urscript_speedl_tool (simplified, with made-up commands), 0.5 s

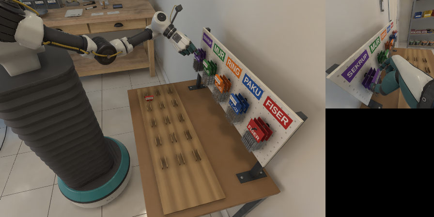R 160 429 827, 70 69 19, 30 -4 -95, 29, tips 20 15 124, 16 73 125, 6 45 63, -10 43 56, -22 42 51. Base. Camera 716, -1 71 70, 100 1 0

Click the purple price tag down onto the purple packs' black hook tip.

speedl(in_tool([0.018, 0.001, -0.012, 0.00, -0.01, 0.00]), a=5)
rq_move(217)
set_thumb([0.001, -0.016, 0.006])
set_index([-0.003, 0.014, 0.006])
set_middle([0.000, 0.000, 0.000])
set_ring([0.000, 0.000, 0.000])
set_little([0.000, 0.000, 0.000])
set_base([0.000, 0.000, 0.000])
